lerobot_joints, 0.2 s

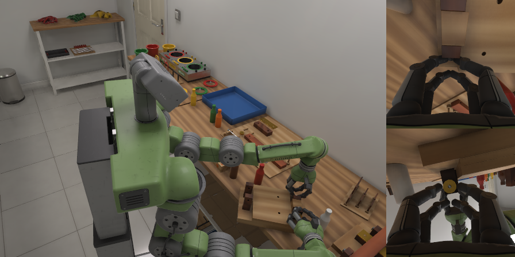R joints 24 -12 77 39 109 -116 -119, 579 -165 82, 39 86 -34, -87 47 18, 27, tips 18 -23 146, 18 20 147, -18 9 144, -18 -9 144. L joints -25 55 27 27 56 -142 53, 633 -57 69, -1 1 -100, -89 46 1, 6, tips 18 11 144, 18 -11 145, -18 -4 146, -18 5 145. Torso joints 604. Base. Camera -41 -665 961, 25 76 -59, 96 -29 4
{"right_j1.pos": 24.5, "right_j2.pos": -12.1, "right_j3.pos": 76.6, "right_j4.pos": 38.5, "right_j5.pos": 109.0, "right_j6.pos": -115.5, "right_j7.pos": -118.5, "right_grip.pos": 21, "right_thumb_x.pos": 18.1, "right_thumb_y.pos": -22.7, "right_thumb_z.pos": 146.4, "right_index_x.pos": 18.4, "right_index_y.pos": 20.3, "right_index_z.pos": 146.5, "right_middle_x.pos": -18.4, "right_middle_y.pos": 9.0, "right_middle_z.pos": 144.2, "right_ring_x.pos": -18.4, "right_ring_y.pos": -9.3, "right_ring_z.pos": 144.2, "left_j1.pos": -24.7, "left_j2.pos": 55.0, "left_j3.pos": 26.9, "left_j4.pos": 27.4, "left_j5.pos": 55.6, "left_j6.pos": -142.1, "left_j7.pos": 52.8, "left_grip.pos": 5, "left_thumb_x.pos": 18.4, "left_thumb_y.pos": 11.0, "left_thumb_z.pos": 144.2, "left_index_x.pos": 18.4, "left_index_y.pos": -11.2, "left_index_z.pos": 144.8, "left_middle_x.pos": -18.4, "left_middle_y.pos": -3.9, "left_middle_z.pos": 145.9, "left_ring_x.pos": -18.4, "left_ring_y.pos": 4.6, "left_ring_z.pos": 145.5, "t1.pos": 603.5, "forward.pos": 0.0, "left.pos": 0.0, "turn_left.pos": 0.0}

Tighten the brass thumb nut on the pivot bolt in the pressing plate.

{"right_j1.pos": 24.4, "right_j2.pos": -17.9, "right_j3.pos": 76.2, "right_j4.pos": 47.6, "right_j5.pos": 105.2, "right_j6.pos": -110.3, "right_j7.pos": -131.3, "right_grip.pos": 17, "right_thumb_x.pos": 18.1, "right_thumb_y.pos": -18.3, "right_thumb_z.pos": 146.3, "right_index_x.pos": 18.4, "right_index_y.pos": 19.9, "right_index_z.pos": 147.5, "right_middle_x.pos": -18.4, "right_middle_y.pos": 15.7, "right_middle_z.pos": 146.2, "right_ring_x.pos": -18.4, "right_ring_y.pos": -15.0, "right_ring_z.pos": 146.2, "left_j1.pos": -24.7, "left_j2.pos": 55.2, "left_j3.pos": 26.7, "left_j4.pos": 27.4, "left_j5.pos": 55.5, "left_j6.pos": -141.9, "left_j7.pos": 52.7, "left_grip.pos": 0, "left_thumb_x.pos": 19.2, "left_thumb_y.pos": -27.4, "left_thumb_z.pos": 113.7, "left_index_x.pos": 18.4, "left_index_y.pos": 41.0, "left_index_z.pos": 95.7, "left_middle_x.pos": -18.4, "left_middle_y.pos": 48.1, "left_middle_z.pos": 88.0, "left_ring_x.pos": -18.4, "left_ring_y.pos": -47.4, "left_ring_z.pos": 89.6, "t1.pos": 603.7, "forward.pos": 0.0, "left.pos": 0.1, "turn_left.pos": 0.0}
